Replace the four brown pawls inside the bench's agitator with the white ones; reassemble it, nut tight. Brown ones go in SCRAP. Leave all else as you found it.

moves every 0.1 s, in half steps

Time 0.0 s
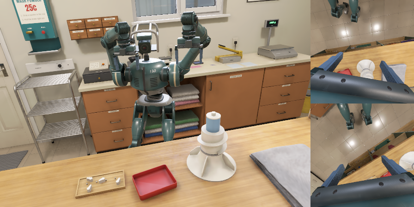C526 R454578522500600499598500481110e418546585 L537571511500600500598500481110e566552570

hold
R500496500 L500496500
R500488500e500488500 L500488500e500488500
R500478500e500474500 L500478500e502476500
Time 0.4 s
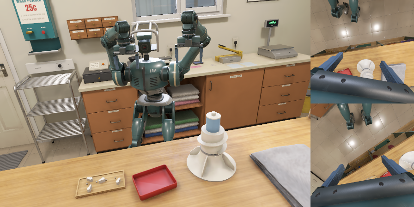C526 R454576522500600499598500481110e418545585 L537569511500600500598500481110e565551570

R500466500e498464500 L500466500e502464500
R500456500e500460500 L500456500e498458500
R500446500e504460497 L500448500e494454499
R500450500e504460497 L500450500e494456499
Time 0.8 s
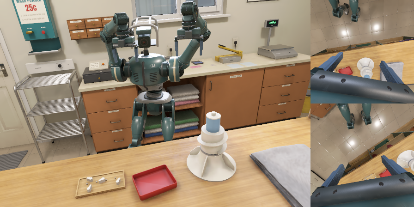C526 R454566522500600499598500481110e418537585 L537559511500600500598500481110e565542570

R500456500e502460500 L500456500e498458498
R500460500e500460500 L500460500e500460500
R500462500e498460500 L500462500e502460500
R500462500e500460500 L500460500e502460500
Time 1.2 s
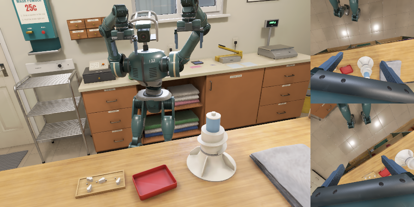C526 R454557522500600499598500481110e418528585 L537550511500600500598500481110e564533570

R500460500e500458500 L500458500e500458500
R500458500e500458500 L500458500e500458500
R500458500e500458500 L500460500e500458500
R500460500e500458500 L500460500e500458500
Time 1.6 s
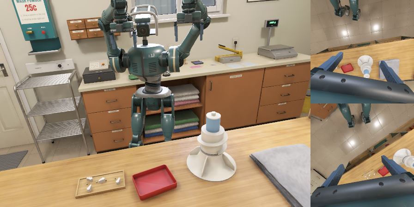C526 R454548522500600499598500481110e418519585 L537541511500600500598500481110e564524570

R500462500e500458500 L500462500e502460500
R500460500e500458500 L500460500e502460500
R500458500e500458500 L500458500e500458500
R500458500e500458500 L500458500e500458500
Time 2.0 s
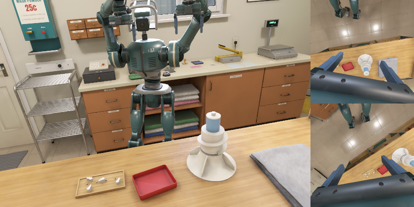C526 R454539522500600499598500481110e418509585 L537532511500600500598500481110e565515570

R500462500e498458500 L500462500e502460500
R500468500e496458503 L500470500e506462501
R500478500e496466503 L500480500e506470503
Re498482502 L500490500e504486501
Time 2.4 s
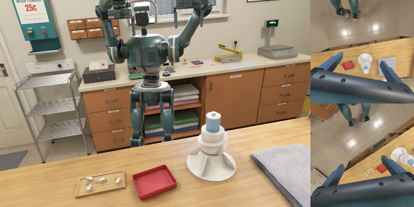C526 R454533522500600499598500481110e418501585 L537526511500600500598500481110e565507570

hold
hold
hold
hold
B502501502
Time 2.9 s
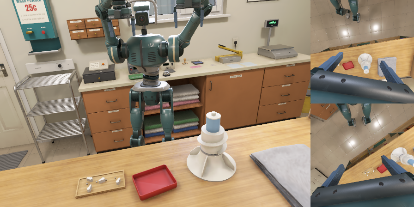C526 R454533522500600499598500481110e418500585 L537526511500600500598500481110e566507570

B509503509
L502500498 B520506521
B531510532
B541514542
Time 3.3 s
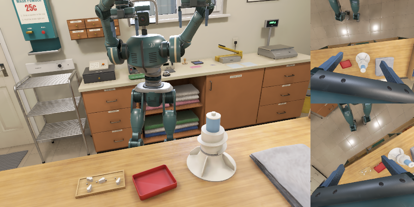C526 R461533514500600499599500487110e421500574 L544525507500600499599500487110e570507567

B549517550
B555519557
B558521561
B560522563
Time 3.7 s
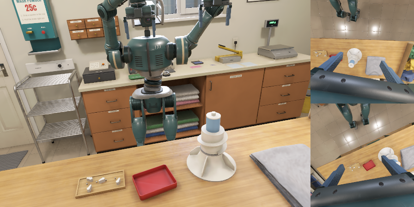C526 R484533488500600499600500503110e435500541 L567526495500600500600500503110e582507560

B561522563
B559521562
B555520558
B549518551
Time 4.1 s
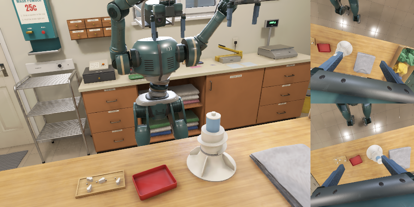C526 R515533465500600499598500522110e456500508 L595526487500600500598500522110e598507554

B541515543
B532511534
B522507524
B511503512
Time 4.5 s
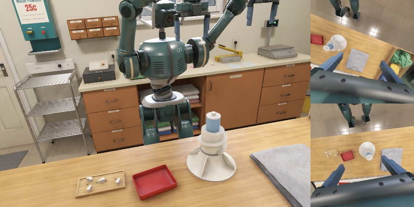C526 R535533454500600499595500532110e472500491 L612526485500600500595500532110e607507552

hold
hold
R498498502
hold
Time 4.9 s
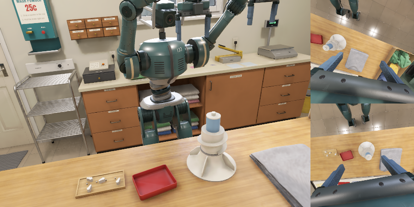C526 R535533455501600499594500533110e472500491 L612526486500600500594500533110e607507552

hold
hold
hold
hold
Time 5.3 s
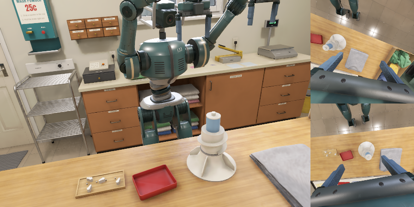C526 R535533454500600499594500533110e472500491 L612526486500600500594500533110e607507552

L504508497
L507524493500496502500
L512546486501494504500
L518568481501492506500
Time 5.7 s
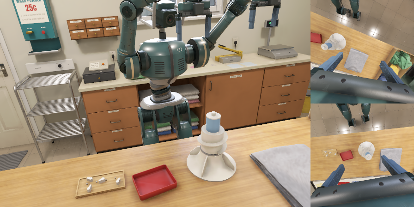C526 R535533454500600499594500533110e472500491 L614531484499600500594501535110e609508552

L521590479503488508500e542538498
L522610483503486510500e551550501
L533616502503480508500e553554519
L546616524503474506500e553558535
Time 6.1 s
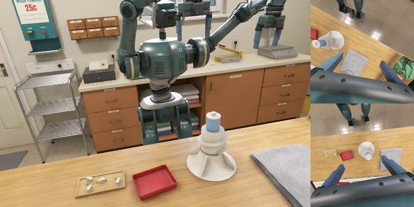C526 R535533454500600499594500533110e472500491 L619553481493600502589506546110e619518553

L548620540505472503500e553566545
L536630545505474503500e549574550
L523636547505474503500e545582552
L522626556504474501500
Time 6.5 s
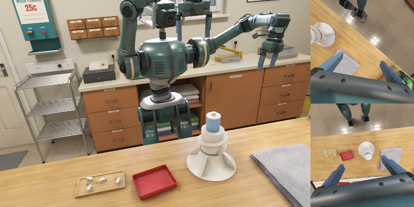C526 R535533454500600499594500533110e472500491 L627582491489599503577506563110e630534564

L532606570505474495500
L532592572507476491500
L521588564507480491500
L507586550505484493500
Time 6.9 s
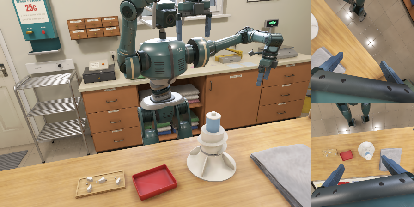C526 R535533455500600499594500533110e472500491 L633604505493600506565500576110e635554577

L492580531501488494500
L480572519499490494500
L473562508497492494500e495576509
L469554498497496494500e494574503
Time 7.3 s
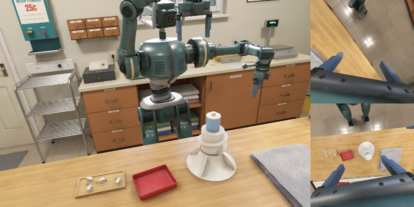C526 R535533454500600499594500533110e472500491 L630620510497600505558498581110e635573582

L471542492495498495500e493564495
L472530490494498497500e491554495
L477522491e493542495
L483512492496500499500e495526495
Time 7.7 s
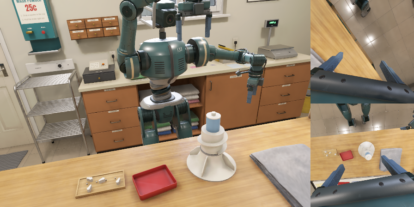C526 R535533454500600499594500533110e472500491 L624627508500600501557499582110e634585581

L491506495
L498502498
hold
hold
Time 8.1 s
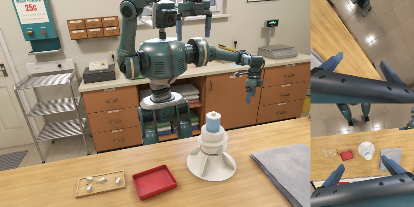C526 R535533454500600499594500533110e472500491 L623628507500600500557500582110e633587580

R497514492498530500460e490502489 L485488478495518497470
R494530485496562501460e479506479 L469474454493540493500
R489536477494576501460e476510471 L457464433488556489500e506528428
R489536477494578501460e480510472 L449458420484566488500e505524419
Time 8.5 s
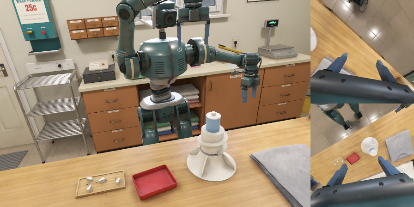C526 R533539451499600496599500489087e469502487 L616622496505600492580500560081e635590571

R491536481492578501460e487508478 L444454415480570489500e505506419
R491536481492578503460e494508483 L442454415481572493500e504494423
R491536481495578505460e500506488 L442454417479572495500e498502426
R489536481495578505466e505508489 L440454417477570497500e488512425
